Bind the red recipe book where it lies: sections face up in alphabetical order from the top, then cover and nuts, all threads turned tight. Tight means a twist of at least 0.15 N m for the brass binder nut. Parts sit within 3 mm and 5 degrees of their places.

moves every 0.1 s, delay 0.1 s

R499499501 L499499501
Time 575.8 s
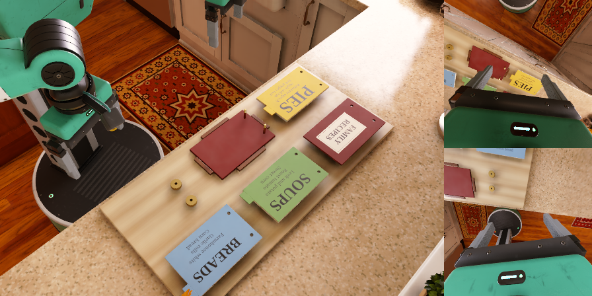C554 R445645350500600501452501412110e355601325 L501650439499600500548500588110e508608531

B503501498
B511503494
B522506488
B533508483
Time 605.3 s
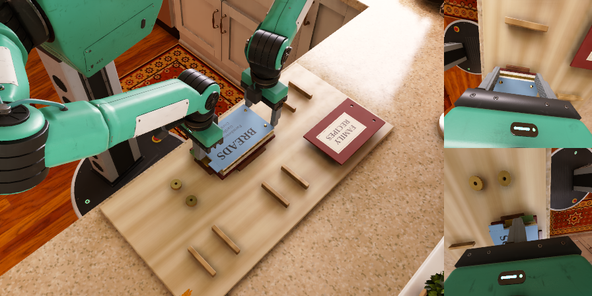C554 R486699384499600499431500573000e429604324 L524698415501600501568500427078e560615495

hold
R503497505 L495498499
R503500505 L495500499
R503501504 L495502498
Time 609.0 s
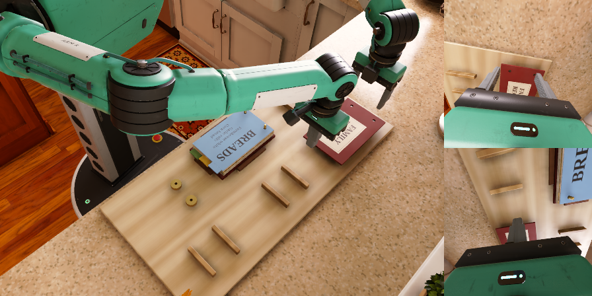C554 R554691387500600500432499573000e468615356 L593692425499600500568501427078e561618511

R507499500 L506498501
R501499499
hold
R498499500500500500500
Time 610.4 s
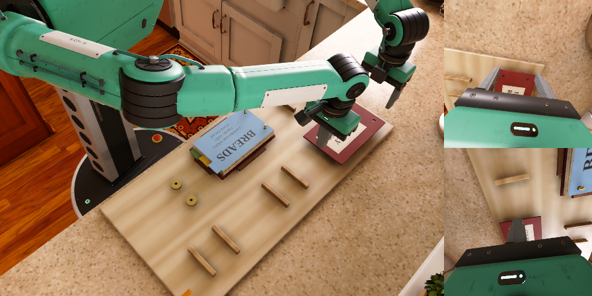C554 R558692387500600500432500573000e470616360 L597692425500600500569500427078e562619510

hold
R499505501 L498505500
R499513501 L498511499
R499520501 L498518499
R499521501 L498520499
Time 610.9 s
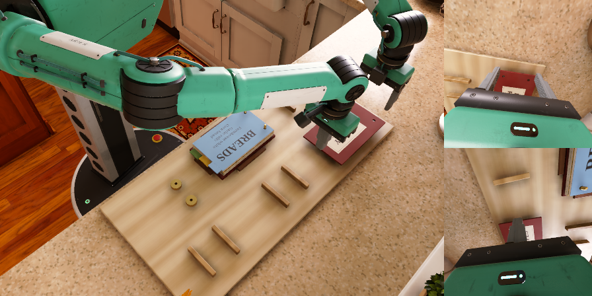C554 R559694387500600500432500573000e471618360 L597695425500600500569500427078e562620509

R500518501 L497518499e500506494
R500514502 L496513498
R502507503 L495506496
R503502504 L494502496
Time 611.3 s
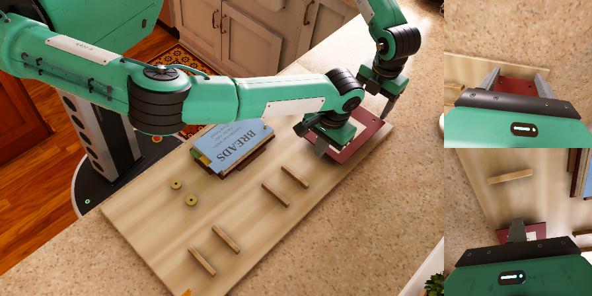C554 R559702388500600500432500573000e472623361 L597702424500600500568500427078e562622508

R502499504 L495499496
L494499496
hold
hold
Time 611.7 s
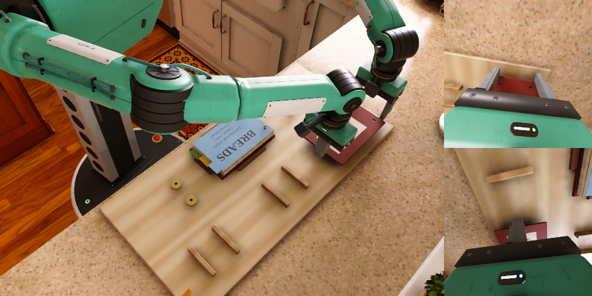C554 R560703388499600499432500573000e473624363 L596703424500600501569500428078e562623507

R501493505 L494493496
R501486505 L494486496
R501473505 L494473496
R498464505 L492464496
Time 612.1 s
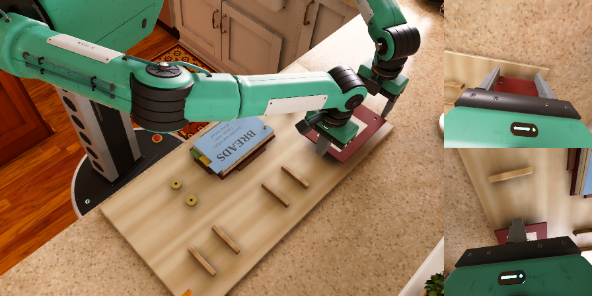C554 R560701388499600499432500573000e473622363 L597701424501600501569500428078e562622508

R490458504 L484458495
R480460502 L473460494
R466471500e478473474 L460471492
R455485499 L449484490
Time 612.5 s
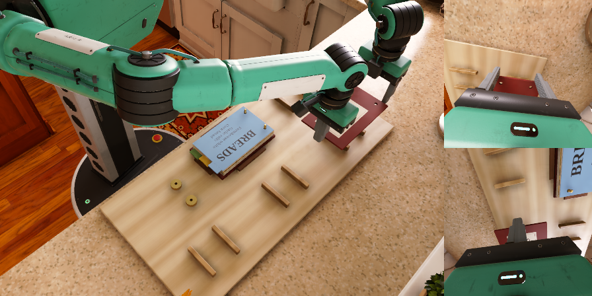C554 R554685387499600499432500573000e469613358 L591685423501600501569500428078e561615510

R449494499 L443493490
R448496499 L442496490e499493498
R447497499 L441498491
R447498499 L440498491
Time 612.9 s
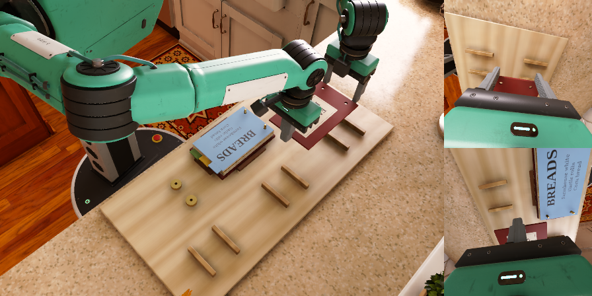C554 R533683385499600499432500573000e456604344 L570683421501600501569500427078e560612512

R446499498 L440498491
R447499498 L441498490
R448498498 L442498490
R449498498 L443498491
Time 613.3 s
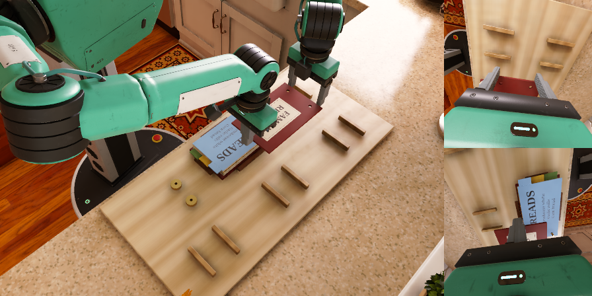C554 R511683382499600499432500573000e441599332 L548683418502600501569500427078e560610509

R453498499e467494483 L447499492e498495480
R459499500e471495486 L453499493e498495480
R469501501 L463501494e498498481
R478504501 L472504495
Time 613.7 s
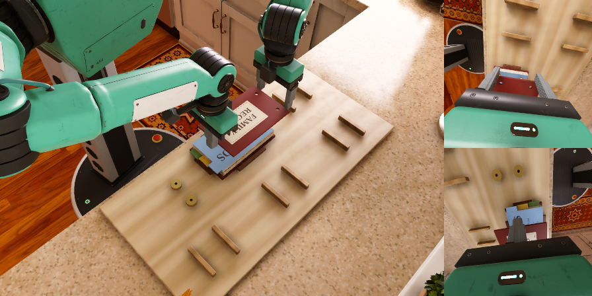C554 R494683380499600499432500573000e427596325 L531683417502600501569500427078e560607502

R489507502 L483507496
R497507504 L491507497
hold
R502500505
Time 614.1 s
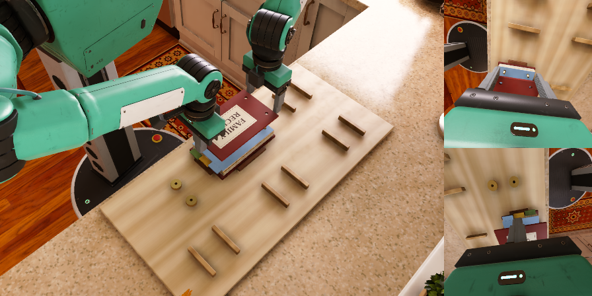C554 R488686380499600499432500573000e423598323 L525686416501600501568500427078e559608499

hold
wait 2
L496499497
R502498504
hold
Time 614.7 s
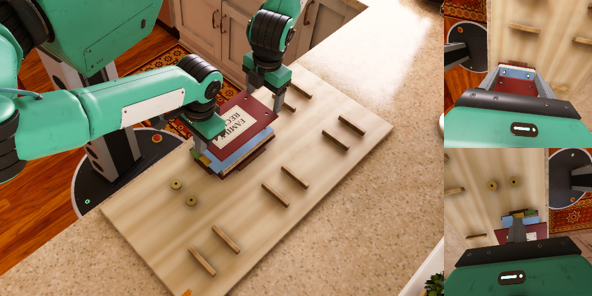C554 R488686380498600499432500573000e423598323 L525686416501600501568500427078e559608498

hold
R502503504 L496503498
R503508504 L496508498
R503513504 L497513498
R503515504 L497515498
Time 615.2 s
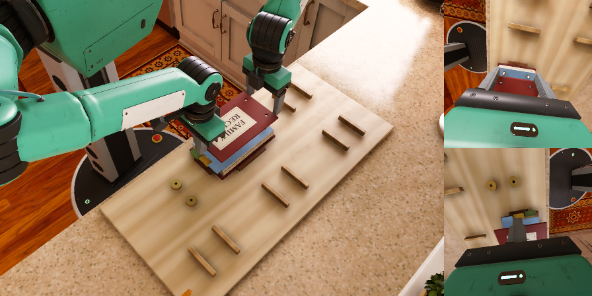C554 R488688380499600499432500573000e424599322 L525688416501600501568500427078e560609498

R502514504 L496514498
R502511504 L496511498
R502508504 L496508497
R502506504 L496506497
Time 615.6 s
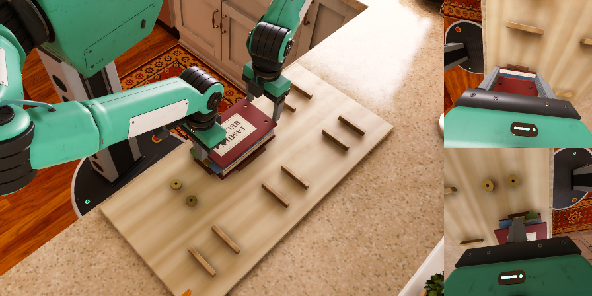C554 R488694380498600499432499573000e425602322 L525694416501600501568500427078e560613497

R502505504 L495506497
R502505504 L495506498
R502505504e504503501 L496505498
R502504503e503502501 L496504497
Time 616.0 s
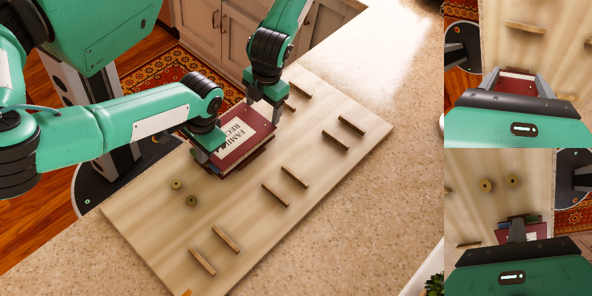C554 R488697380498600499432499573000e426604322 L525698416501600501568500427078e560615497

R502502503
hold
hold
R499497501 L499498501
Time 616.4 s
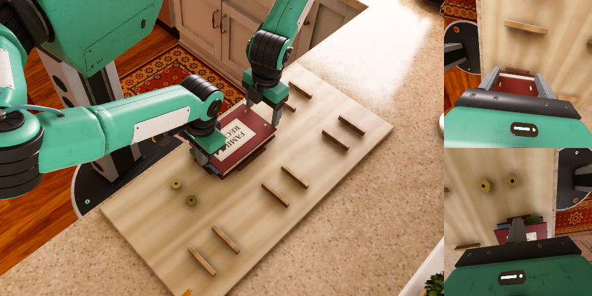C554 R488699380499600499432500573000e427604322 L525699416501600501568500427078e560615497

R496495498501499498500 L502495504
R495484497501498499500 L504484505
R495475497500495499500 L506475507
R492479496500483500500 L515477516e500488525
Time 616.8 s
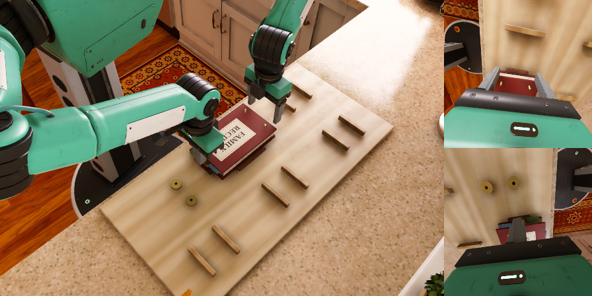C554 R487695379500600500430500572000e424603321 L526695417500600500568500427078e561615499

R489490493500470500500 L526487526e500494535
R487497490500461501500 L536493534e499499544
R486499489500457501537 L539495538500500500532
R485500489500455501500e483504493 L540495539
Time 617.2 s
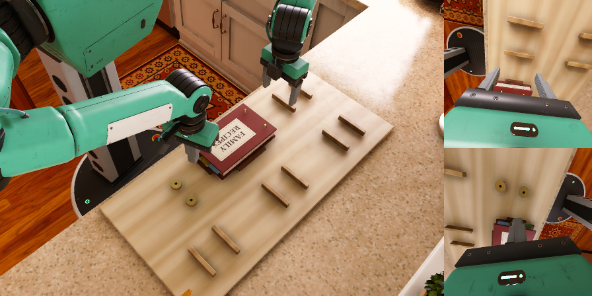C554 R483691375500600500406500535000e417602319 L538690428500600500568500427079e560611513

R485500489500455500500e483504494 L540495539
R484500489500456500500e482504494 L540495538
R485501489500457500500e482506494 L538495537
R487501490499463500500e486506496 L533496532
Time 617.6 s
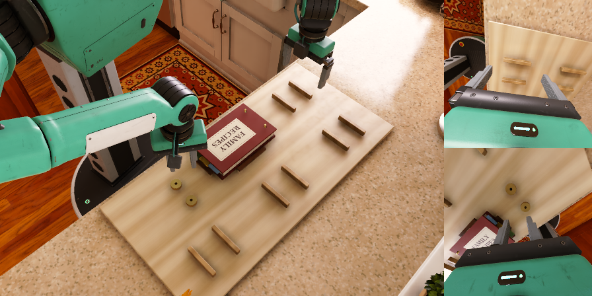C554 R477691371500600501404500472037e409603316 L555688444500600499568500427110e557613534

R489501492499469501500e488504496 L527497526
R492500495500478501500e493502498 L518497518
R495499496500486500500 L512497512
R497499498500493500500 L505498506
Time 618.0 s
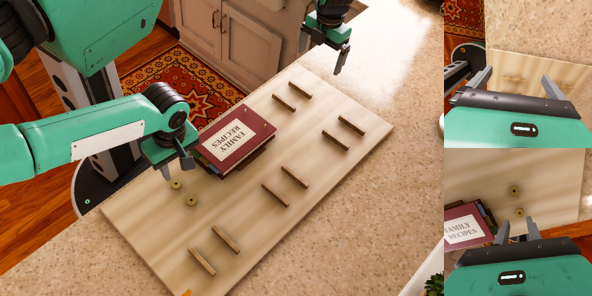C554 R473692368500600500422500437037e404605314 L565687454500600500568500427110e554615545

hold
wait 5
R499500501
hold
hold
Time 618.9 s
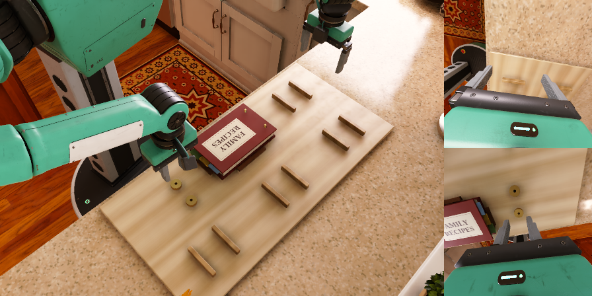C554 R473692368500600500425500434037e403605314 L566687455500600500568500427110e554615546

hold
R499504500
R498511500
R498518499
R498522499
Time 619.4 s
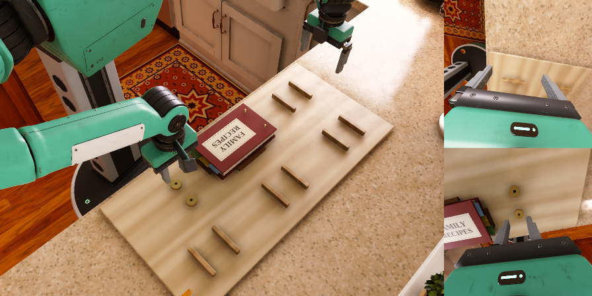C554 R473695368500600500425500434037e404606314 L566687455500600500568500427110e554615546

R499521499
R499518500
R499513500
R498510501
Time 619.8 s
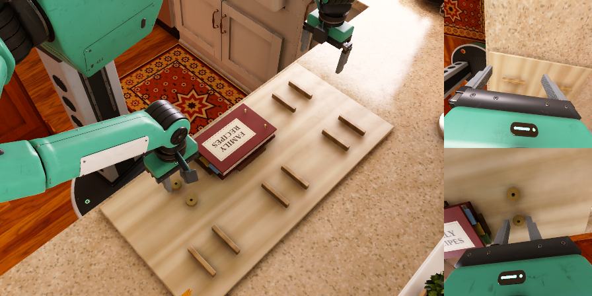C554 R473703367500600500425500434037e405611313 L566687455500600500568500427110e554615546

hold
R499501500
hold
R499499500500500500463
hold
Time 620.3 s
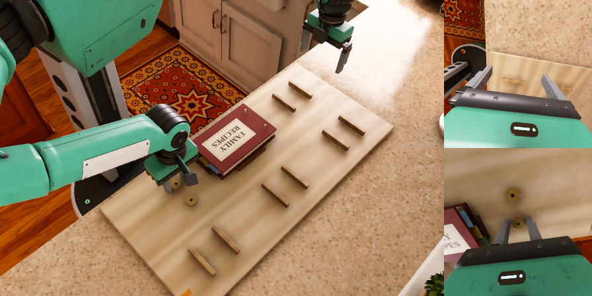C554 R473705367500600500425500434037e406613313 L566687455500600500568500427110e554615546

hold
hold
hold
hold
R499492500e501493502
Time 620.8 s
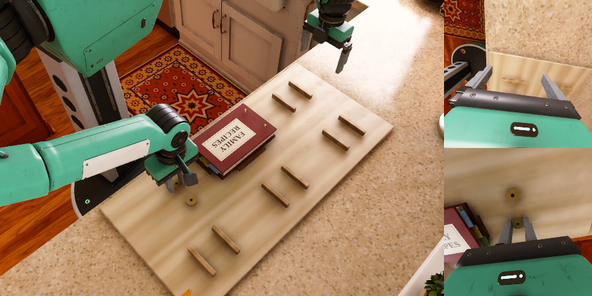C554 R473705367500600500425500434024e406613313 L566687455500600500568500427110e554615546

R499482500
R499469501
R500460502500499500500
R506457506500495500500
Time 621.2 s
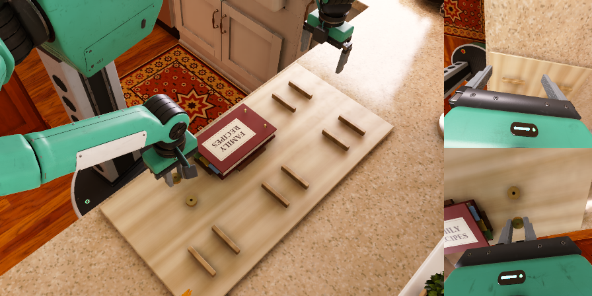C554 R473697367500600500425500434024e404608314 L566687455500600500568500427110e554615546

R515461511500490500500
R528474520500482500500e532484512
R538488527500476500500
R544496531500473500500
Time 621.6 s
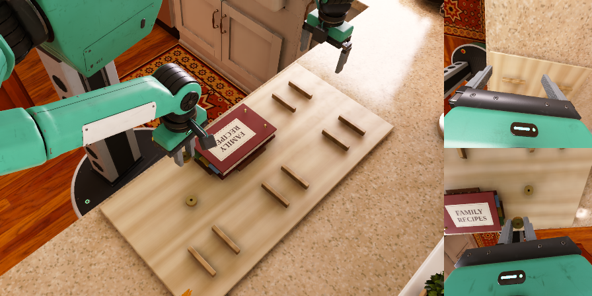C554 R481683373500600500439500421024e409601317 L566687455500600500568500427110e554615546

R544499532500472500500
R543499531500471500500e551505523
R543499530500472500500e548505525
R543499531500472499500e546507527
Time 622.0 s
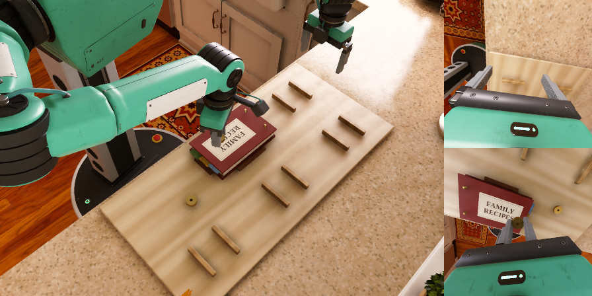C554 R500683386499600500475500403024e431601325 L567687455500600500568500427110e554615546

R543499531500472499500e543509528
R543499530500472499500
R541500528500474500500
R535500524500477499500
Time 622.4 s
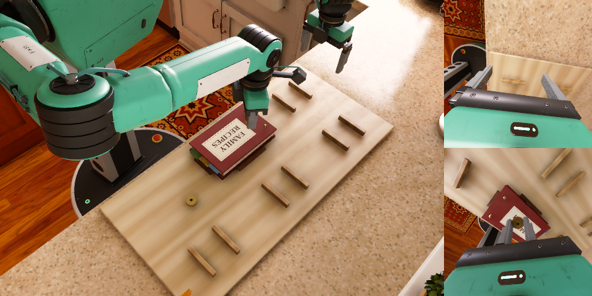C554 R518683399499600500515500401024e449604337 L567687455500600500568500427110e554615546

R527501519500482499500
R515505511500489499500
R505508505
R500506500
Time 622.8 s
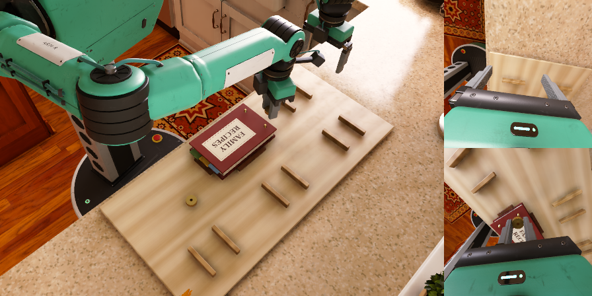C554 R529685406499600500537500407024e459609346 L567687455500600500568500427110e554615546

hold
hold
hold
hold
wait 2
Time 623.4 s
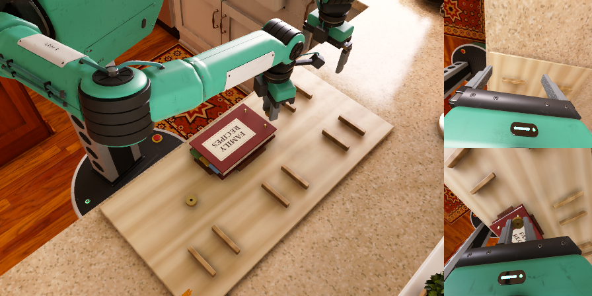C554 R529686406500600500537500407024e460610346 L566687455500600500568500427110e554615546

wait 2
R496506499
R493514498
R492518497
R494517498
R497513499e502506501
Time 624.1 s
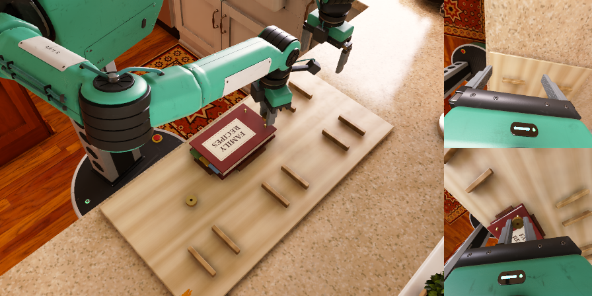C554 R527691405500600500537500407024e459612345 L566687455500600500568500427110e554615546

R498510500e503505502
R499507500e503505502
R498506500e503506502
R499503500e502503502
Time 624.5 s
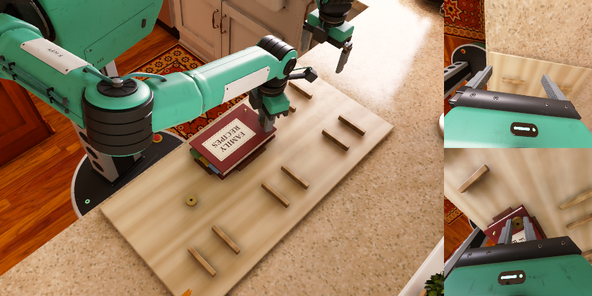C554 R527696405500600500537500407024e460614345 L567687455500600500568500427110e554615546

R499501500
hold
hold
R499501500500522499500
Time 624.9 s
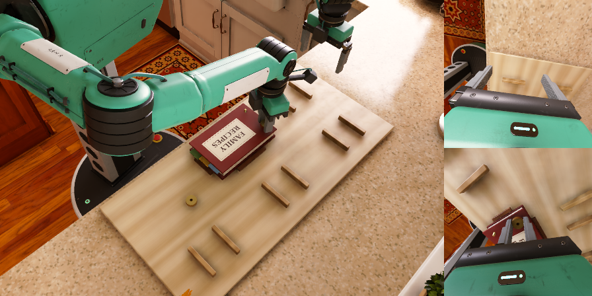C554 R527696405500600500537500407024e460614345 L566687455500600500568500427110e554615546

R499501500500545499500
R499501500500556499500
R499501500500557499500e502493504
R499501499500558499500
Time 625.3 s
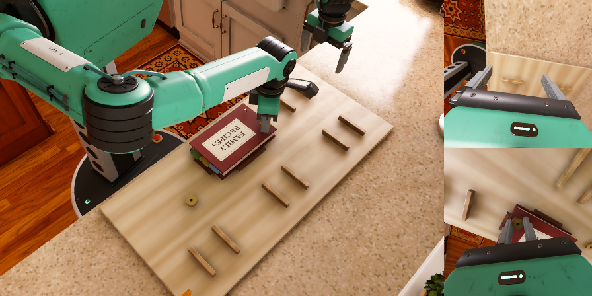C554 R527696405500600500478500403024e460613346 L566687455500600500568500427110e554615546

R498501499500558499500
R498501499500558499500
R498501499500557499500e502494504
R498501499500557499500
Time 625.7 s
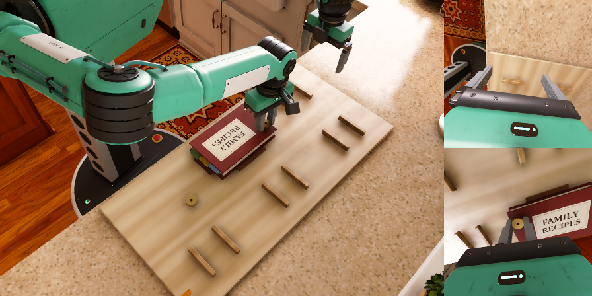C554 R527696405500600500419500441024e460610347 L567687455500600500568500427110e554615546

R498501499500558499500e502490506
R498501499500558499500
R498501499500557499500
R498501499500557499500
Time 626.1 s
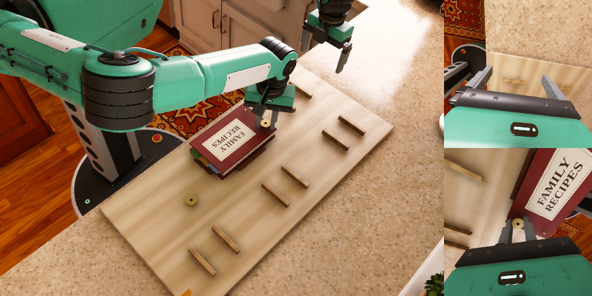C554 R527696406500600500404500529024e461606349 L567687455500600500568500427110e554615546

R497501499500558499500e502489507
R497501499500558499500
R497501499500558499500
R497501499500557500500
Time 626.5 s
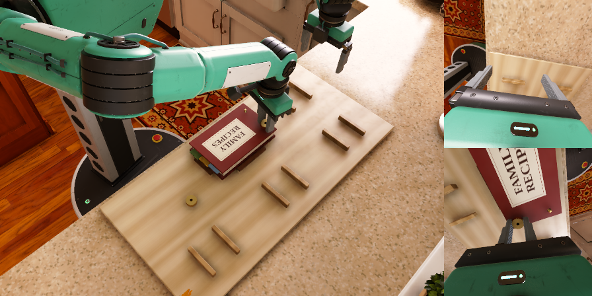C554 R527697405500600501455500589024e461601351 L567687455500600500568500427110e554615546

R497501499500557500500e504487512
R497501499500558500500
R497501500499558500500
R497501500499557500500
